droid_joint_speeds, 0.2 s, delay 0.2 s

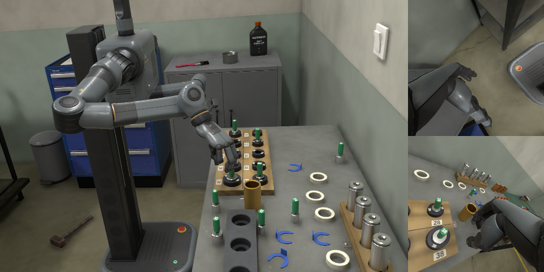R joints -35 75 18 134 35 -76 80, 426 -472 974, 2 -1 -100, 70 -71 2, 39, tips 17 18 123, 26 74 124, 6 74 125, -13 40 64. L joints -32 18 -8 132 8 -100 8, 238 316 776, -62 9 -78, -78 -5 62, 96, tips 17 13 122, 29 -106 123, 6 -107 125, -18 -107 121. Torso joints 673. Base. Camera 492 -1485 1543, -10 90 -42, 99 8 -8

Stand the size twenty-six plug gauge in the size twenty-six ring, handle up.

[-0.08, -0.11, 0.03, -0.23, -0.02, 0.12, -0.05, 0.59, 0.000, 0.000, 0.000, 0.000, 0.000, 0.000, 0.000, 0.000, 0.000, 0.000, 0.000, 0.000, 0.00, 0.00, -0.01, -0.01, -0.01, 0.01, 0.00, 0.00, 0.000, 0.000, 0.000, 0.000, 0.000, 0.000, 0.000, 0.000, 0.000, 0.000, 0.000, 0.000, 0.004, 0.000, 0.000, 0.00]
